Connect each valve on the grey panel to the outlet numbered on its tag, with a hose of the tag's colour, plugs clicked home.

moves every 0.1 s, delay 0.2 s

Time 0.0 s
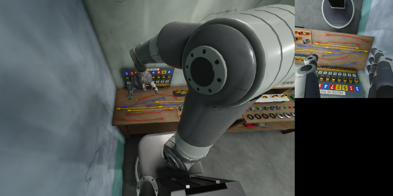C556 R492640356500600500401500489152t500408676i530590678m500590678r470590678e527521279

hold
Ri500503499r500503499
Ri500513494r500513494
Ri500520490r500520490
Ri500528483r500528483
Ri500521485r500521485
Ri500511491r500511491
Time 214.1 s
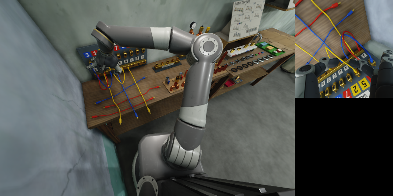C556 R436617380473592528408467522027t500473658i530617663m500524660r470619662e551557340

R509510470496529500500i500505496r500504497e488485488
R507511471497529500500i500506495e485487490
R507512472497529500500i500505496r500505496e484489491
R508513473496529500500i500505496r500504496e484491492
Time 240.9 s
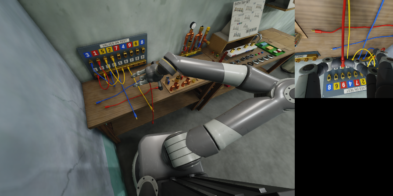C556 R498631379464581547410483459006t500481657i530595676m500511661r470594676e613572301

R480527541492499500500e475513545
R480525542493499500500e473515543
R480524543493498500500e471517541
R480519545490498500500e466519541
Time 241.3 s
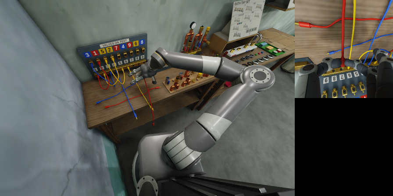C556 R490644397463586535411477460006t500481657i530595676m500511661r470594676e603577322

R479515546488498500500e461521541
R480511542489497501500
R482509536491497501500
R488508525495499500500t500511494i500499501m500480487
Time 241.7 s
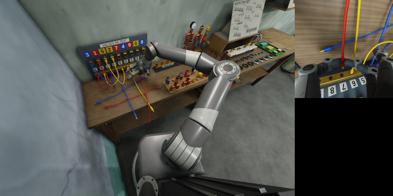C556 R481653416461590518413471461006t500481657i530595676m500511661r470594676e588586340

R493507515t500510495m500482489r500499501
R498503506t500509495i500498501m500484490
R500500502t500507496m500486491
Rt500506497m500489493
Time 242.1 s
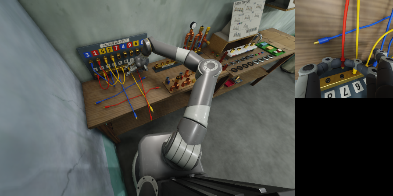C556 R476656425461591511414468462006t500481657i530594677m500511661r470594676e575590350

hold
Ri500501499
Rr500501500
hold
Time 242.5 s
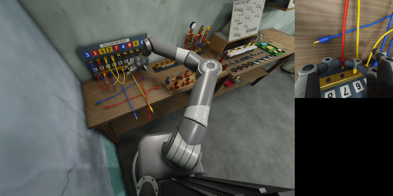C556 R476656426461591512413468462007t500481658i530593677m500511661r470594677e575590350

hold
hold
hold
hold
